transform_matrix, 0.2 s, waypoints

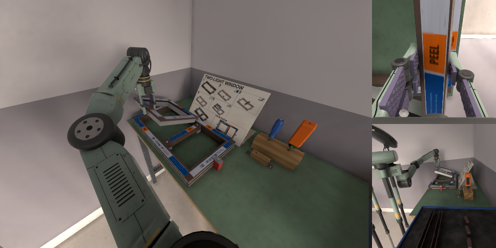R 706 404 169, -1 2 -100, -87 49 2, 34. Base. Camera 238 29 506, 75 26 -61, 33 -94 0
matrix: -0.494 -0.869 -0.010 0.706 -0.869 0.494 0.019 0.404 -0.012 0.018 -1.000 0.169; gripper: 0.034
base: 0.000 0.000 0.000

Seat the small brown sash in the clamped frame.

matrix: -0.491 -0.871 0.016 0.707 -0.871 0.491 0.008 0.404 -0.015 -0.010 -1.000 0.164; gripper: 0.000
base: 0.000 0.001 0.000
